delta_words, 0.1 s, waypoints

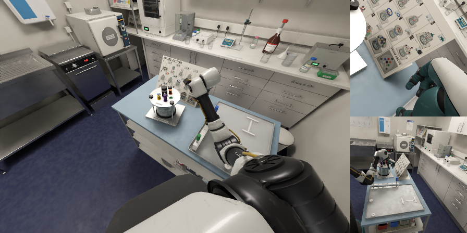R 155 473 551, 7 100 0, 6 0 100, 21, tips 15 22 124, 15 71 125, 6 44 74, -10 41 66, -22 39 59. Base. Head -25 50. Camera 688, 0 77 64, 100 0 0

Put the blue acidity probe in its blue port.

R right 54 down 15 near 6 cw 13 tipleft 2 open 1t500500500i499500500m500500499l500500500 B500500500 E501500
